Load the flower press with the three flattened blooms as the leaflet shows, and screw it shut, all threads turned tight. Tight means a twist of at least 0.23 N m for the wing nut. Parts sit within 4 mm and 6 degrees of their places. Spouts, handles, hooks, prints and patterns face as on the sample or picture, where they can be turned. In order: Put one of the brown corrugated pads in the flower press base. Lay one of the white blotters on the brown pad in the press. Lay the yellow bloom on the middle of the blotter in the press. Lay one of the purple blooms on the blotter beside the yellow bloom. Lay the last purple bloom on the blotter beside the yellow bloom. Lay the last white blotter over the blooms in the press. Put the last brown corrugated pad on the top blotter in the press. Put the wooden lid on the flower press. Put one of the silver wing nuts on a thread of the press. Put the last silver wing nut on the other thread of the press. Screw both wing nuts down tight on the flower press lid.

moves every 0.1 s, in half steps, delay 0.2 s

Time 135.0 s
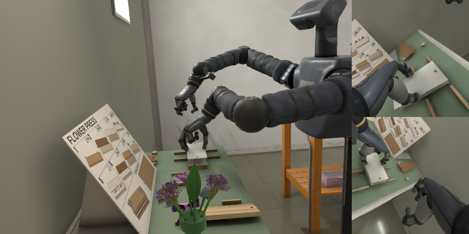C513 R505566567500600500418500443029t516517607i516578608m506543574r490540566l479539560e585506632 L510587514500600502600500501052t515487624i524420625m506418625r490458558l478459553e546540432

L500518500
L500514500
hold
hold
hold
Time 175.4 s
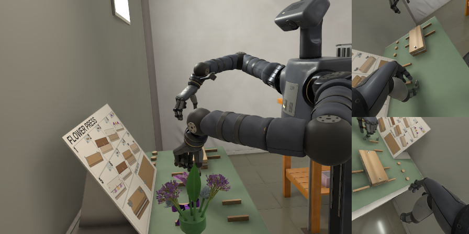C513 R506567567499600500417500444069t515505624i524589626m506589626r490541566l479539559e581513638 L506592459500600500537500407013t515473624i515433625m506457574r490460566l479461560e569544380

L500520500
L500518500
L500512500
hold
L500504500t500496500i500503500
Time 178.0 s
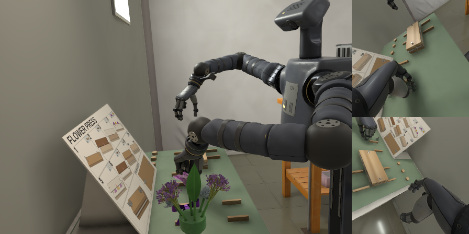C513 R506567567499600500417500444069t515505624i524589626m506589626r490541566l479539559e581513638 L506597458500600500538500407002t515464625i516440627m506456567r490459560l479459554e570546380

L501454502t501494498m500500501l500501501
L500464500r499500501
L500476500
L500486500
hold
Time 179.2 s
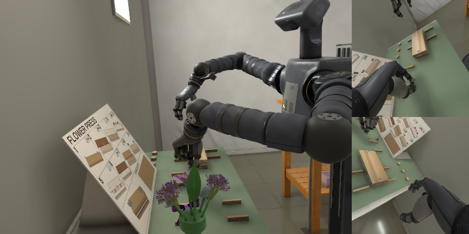C513 R506567567499600500417500444069t515505624i524589626m506589626r490541566l479539559e581513638 L506585459500600500538500407002t515465625i516440627m507456568r490459560l478460555e569543380

L505490579500482500500e457490526
L503490594501478502500
L506492602501476502500
L507494604500476500500
L506494602501476502500
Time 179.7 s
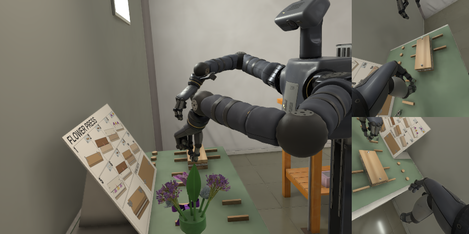C513 R506567567499600500417500444069t515505624i524589626m506589626r490541566l479539559e581513638 L507582479499600500552500414002t515465625i516440627m507456568r490459560l478460555e559541387

L507494604501476502500
L509494603502476499500
L506492602502476499500e439492596
L506492602501476502500t502493498
L506494599501476502500
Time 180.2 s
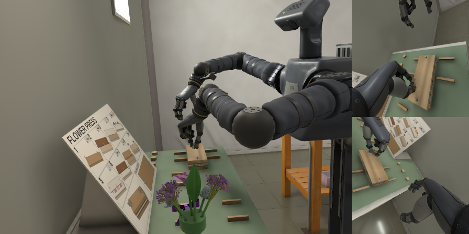C513 R506567567499600500417500444069t515505624i524589626m506589626r490541566l479539559e581513638 L509581508500600500570500428002t515465625i516440627m507456568r490459560l478460555e541542408

L507496589501478502500
L506500573501482502500
L503504548501488502500
L502506528500494500500
L501506512
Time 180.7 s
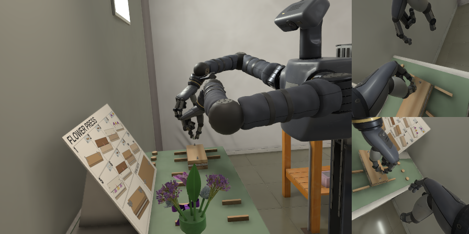C513 R506567567499600500417500444069t515505624i524589626m506589626r490541566l479539559e581514638 L511580532498600501582502443002t516465625i516440627m507456568r490459560l478460555e530541434

L501504502503500501500
hold
L502500499500500500500
L500500500
hold
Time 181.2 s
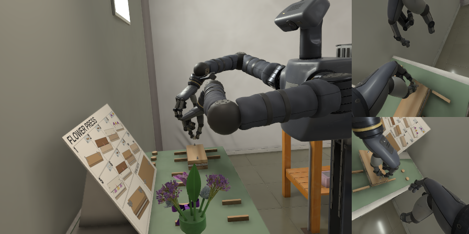C513 R506567567499600500417500444069t515505624i524589626m506589626r490541566l479539559e581514638 L511581534498600501583502445002t516465625i516440627m507456568r490459560l478460555e529542438

hold
hold
L502504499500502500500
L500508500500504500500
L500512500499506498500
L500516500499508498500
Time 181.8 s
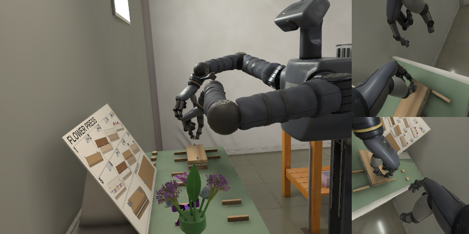C513 R506567567499600500417500444069t515505624i524589626m506589626r490541566l479539559e581514638 L511582534498600501583502444002t516465625i516440627m507456568r490459560l478460555e529542438

L501516502500506500500
L500514500
L502512499500502500500e501500494
L502510499
L500508500
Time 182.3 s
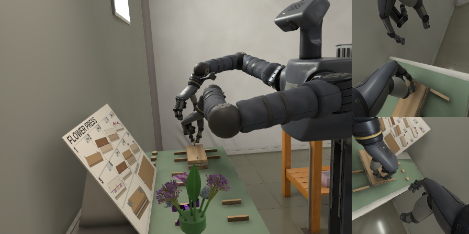C513 R506567567499600500417500444069t515505624i524589626m506589626r490541566l479539559e581514638 L511586534499600500580501440002t516465625i516440627m507456568r490459560l478460555e529544438

L500508500
hold
hold
hold
hold
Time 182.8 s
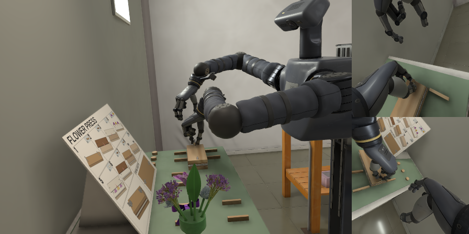C513 R506567567499600500417500444069t515505624i524589626m506589626r490541566l479539559e581513638 L511587534499600501580501440001t517465624i516440627m507456568r490459560l478460555e529545437

hold
Lt500497499i500503499
Lt500499500i500499500
Lt500502500i500498500
Lt500503500i500497500
Lt500504500i500497500
Li499497500
Lt499501500i499498499m500500502r500500502l500500502
Li499500499r500501503l501501503
Li500501499m500500502
Lm500500502r500501503l501501503
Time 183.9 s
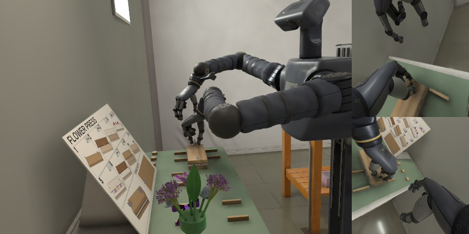C513 R506567567499600500417500444069t515505624i524589626m506589626r490541566l479539559e581513638 L511587534499600500580501440008t516469625i515436626m507456568r490459561l478460555e530545437

Lm500500502r500500502l500500502
Lm500500502r500500502
L500498500m500500502
L500494500m500500502r500500501
L499486496
L499478491m499500502
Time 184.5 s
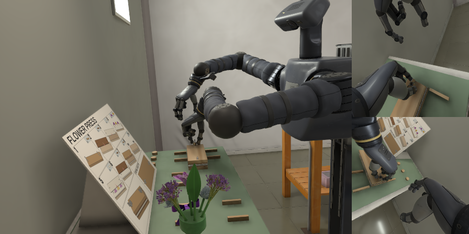C513 R506567567499600500417500444069t515505624i524589626m506589626r490541566l479539559e581513638 L511587534499600500580501440007t516469625i515437625m507456572r490460565l478461559e529545437

L493476476t500504500i500496500
L487480456500502500500
L480486434500504500500
L474492414499504498500
L469498403499506498500e534492410
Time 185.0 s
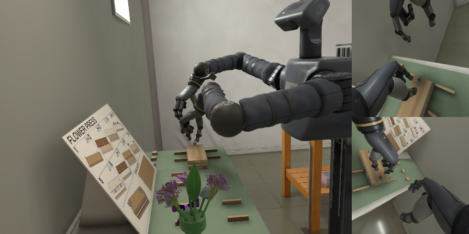C513 R506567567499600500417500444069t515505624i524589626m506589626r490541566l479539559e581513638 L509582527499600500579501439012t515472625i516434625m506456575r490460566l478461559e530542432

L468500399500506500500
L468500399500506500500
L468500399
L468502399500504500500
L468502399500506500500
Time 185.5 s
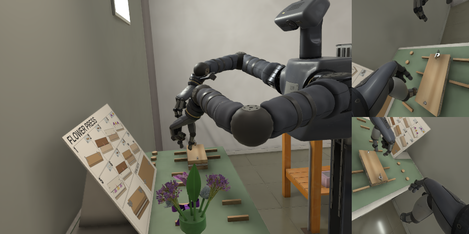C513 R506567567499600500417500444069t515505624i524589626m506589626r490541566l479539559e581513638 L500581500499600500576501435013t515473625i516433625m506456575r490460566l478461559e540541409

L468500399499506498500
L468500399499506498500e547490452
L469500400500506500500
L470502402500506500500
L473510412
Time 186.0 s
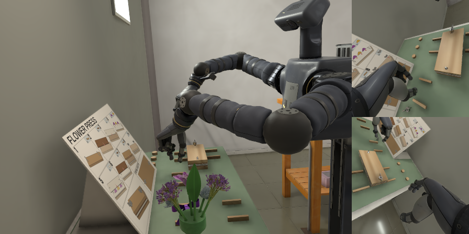C513 R506567567499600500417500444069t515505624i524589626m506589626r490541566l479539559e581513638 L491581472500600500572500431013t515473625i516433625m506456575r490460566l478461559e554541391

L477518429500504500500
L485524452
L493528476
L496524491
L501516497
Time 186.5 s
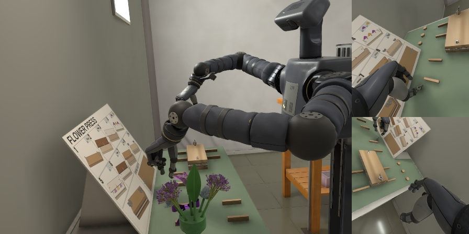C513 R506567567499600500417500444069t515505624i524589626m506589626r490541566l479539559e581513638 L485586453500600501570501429013t515473625i516433625m506456575r490460566l478461559e562542385

L500506500
L500502500
hold
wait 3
L500506500
L501512502
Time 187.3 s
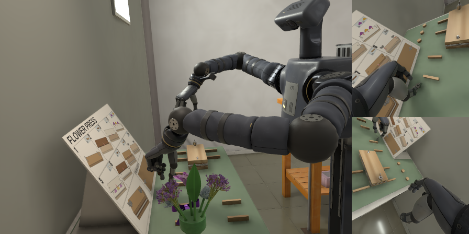C513 R506567567499600500417500444069t515505624i524589626m506589626r490541566l479539559e581513638 L485589452500600500570500429013t515473625i516433625m506456575r490460566l478461559e563544385

L503518501
L503524501497502499500
L502526499
L500522500500500500500
L500520500
